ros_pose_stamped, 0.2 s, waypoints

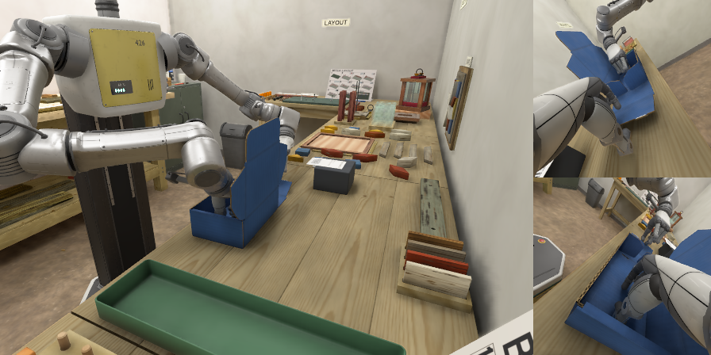R 592 -98 8, -1 5 -100, -21 98 5, 15, tips 16 29 123, 17 74 126, 7 47 80, -11 44 72. L 550 171 27, 12 -28 -95, -37 88 -31, 27, tips 15 -21 122, 17 -81 123, 7 -47 81, -11 -44 71. Base. Camera 1046 -609 407, -52 77 -37, 83 56 0
right_pose: {position: {x: 0.5916, y: -0.0979, z: 0.0084}, orientation: {x: 0.106, y: -0.994, z: -0.025, w: 0.001}}
right_gripper: {position: 0.0152}
right_thumb: {thumb_x: 0.0161, thumb_y: 0.0292, thumb_z: 0.1235}
right_index: {index_x: 0.0170, index_y: 0.0738, index_z: 0.1259}
right_middle: {middle_x: 0.0068, middle_y: 0.0473, middle_z: 0.0800}
right_ring: {ring_x: -0.0106, ring_y: 0.0435, ring_z: 0.0716}
left_pose: {position: {x: 0.5502, y: 0.1712, z: 0.0272}, orientation: {x: -0.198, y: 0.968, z: -0.152, w: 0.029}}
left_gripper: {position: 0.0272}
left_thumb: {thumb_x: 0.0148, thumb_y: -0.0207, thumb_z: 0.1221}
left_index: {index_x: 0.0167, index_y: -0.0811, index_z: 0.1232}
left_middle: {middle_x: 0.0067, middle_y: -0.0470, middle_z: 0.0808}
left_ring: {ring_x: -0.0107, ring_y: -0.0436, ring_z: 0.0711}
base: {forward: 0.0000, left: 0.0000, turn_left: 0.000}

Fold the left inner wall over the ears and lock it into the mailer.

right_pose: {position: {x: 0.5902, y: -0.1003, z: -0.0093}, orientation: {x: 0.105, y: -0.994, z: -0.026, w: 0.005}}
right_gripper: {position: 0.0129}
right_thumb: {thumb_x: 0.0160, thumb_y: 0.0282, thumb_z: 0.1275}
right_index: {index_x: 0.0180, index_y: 0.0658, index_z: 0.1249}
right_middle: {middle_x: 0.0068, middle_y: 0.0473, middle_z: 0.0802}
right_ring: {ring_x: -0.0106, ring_y: 0.0435, ring_z: 0.0711}
left_pose: {position: {x: 0.5516, y: 0.1711, z: 0.0264}, orientation: {x: -0.198, y: 0.968, z: -0.151, w: 0.028}}
left_gripper: {position: 0.0278}
left_thumb: {thumb_x: 0.0149, thumb_y: -0.0197, thumb_z: 0.1221}
left_index: {index_x: 0.0166, index_y: -0.0812, index_z: 0.1237}
left_middle: {middle_x: 0.0067, middle_y: -0.0470, middle_z: 0.0810}
left_ring: {ring_x: -0.0107, ring_y: -0.0431, ring_z: 0.0705}
